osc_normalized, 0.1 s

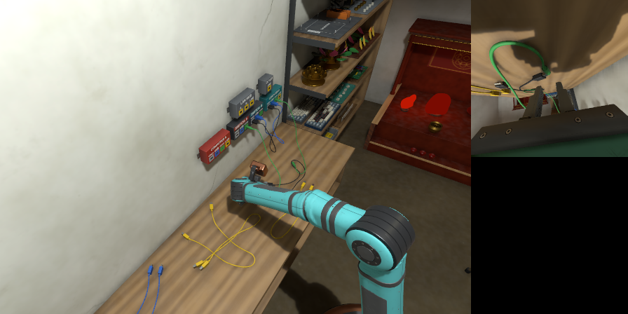R 756 -237 50, 16 -78 -60, 98 20 0, 26. Camera 213 449 1037, 52 -51 -68, -73 -68 -6

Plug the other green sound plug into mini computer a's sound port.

[0.000, -0.001, -0.040, 0.007, 0.001, 0.012, 0.52]
